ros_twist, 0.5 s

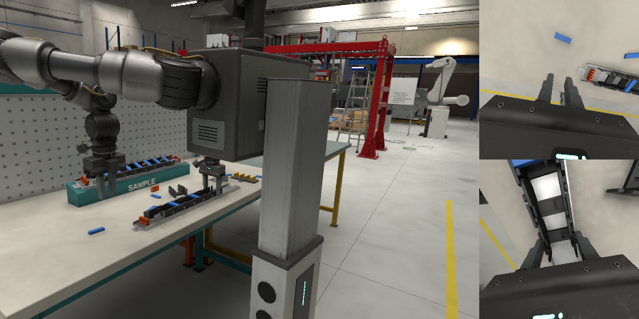R 385 -181 32, 0 0 -100, 99 11 0, 59. L 352 300 145, 0 0 -100, 11 -99 0, 22. Base. Camera -505 712 476, 62 -75 -23, -76 -64 4

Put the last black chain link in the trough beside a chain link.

right_twist: {linear: {x: 0.002, y: 0.001, z: 0.033}, angular: {x: 0.00, y: 0.00, z: -0.02}}
right_gripper: {position: 0.067}
left_twist: {linear: {x: 0.000, y: 0.000, z: 0.000}, angular: {x: 0.00, y: 0.00, z: 0.00}}
left_gripper: {position: 0.022}
cmd_vel: {linear: {x: 0.000, y: 0.000}, angular: {z: 0.000}}
